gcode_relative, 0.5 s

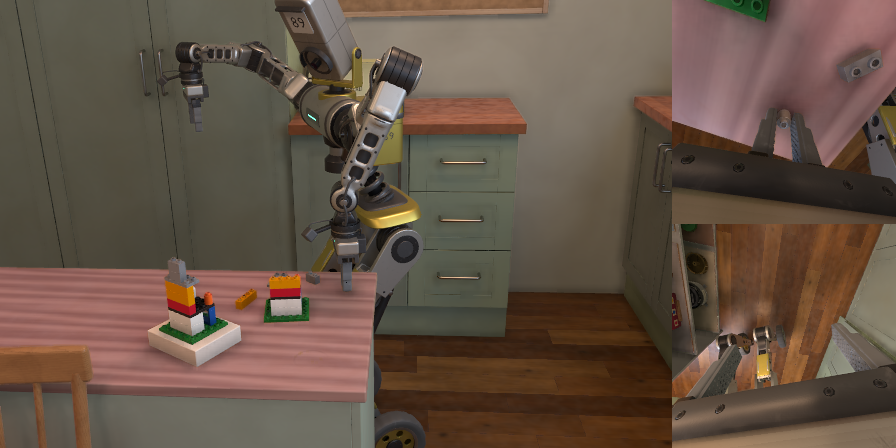R 389 -309 254, 0 0 -100, 0 -100 0, 110. L 172 435 19, 0 0 -100, -22 -98 0, 18. Base. Camera 634 1824 725, -28 -89 -36, -95 31 -3

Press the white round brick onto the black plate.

T2 G91 G1 X3.6 Y-2.0 Z14.8 A0.0 B0.0 C0.0 S0.2
